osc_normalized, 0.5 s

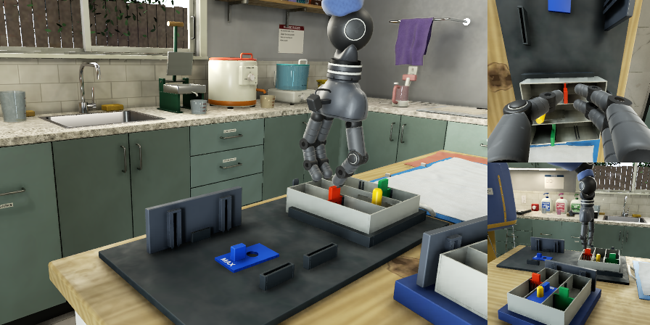R 855 -18 118, -1 8 -100, -28 96 8, 18, tips 0 -21 177, 15 20 178, -15 20 178. Camera 415 -683 333, 35 90 -25, 93 -36 2

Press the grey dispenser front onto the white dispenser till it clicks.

[-0.630, 0.052, 0.126, -0.006, 0.002, 0.047, 0.65, 0.000, -0.023, 0.000, 0.000, 0.021, 0.000, 0.000, 0.022, 0.000]
